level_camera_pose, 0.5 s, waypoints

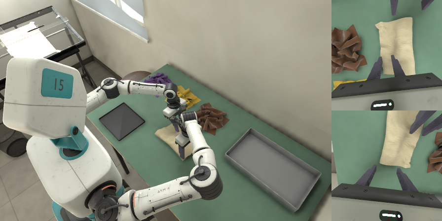R 43 952 540, 0 100 0, 73 0 68, 76. L 6 976 705, 14 98 -14, -73 1 -68, 33. Base. Camera 1025, -6 76 65, 100 7 0
R511738385500600500573500568076 L501744426514598486427501432033 B500500500

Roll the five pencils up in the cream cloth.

L482740428505600495427500432063
